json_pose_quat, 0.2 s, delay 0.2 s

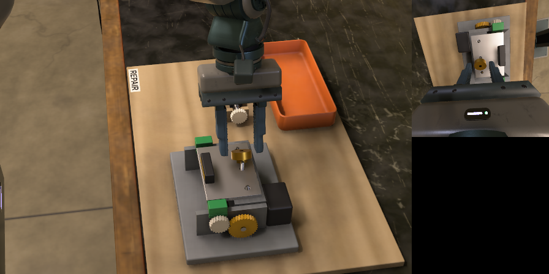R 534 49 113, -2 -29 -96, -100 10 -1, 40. Base. Camera 326 -644 784, 16 72 -67, 97 -22 0
{"arm": {"position": [0.534, 0.049, 0.113], "rotation": [0.106, 0.665, -0.733, 0.100], "gripper": 0.040}, "base": [0.000, 0.000, 0.000]}

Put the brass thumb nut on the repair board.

{"arm": {"position": [0.533, 0.046, 0.102], "rotation": [0.108, 0.665, -0.732, 0.100]}}
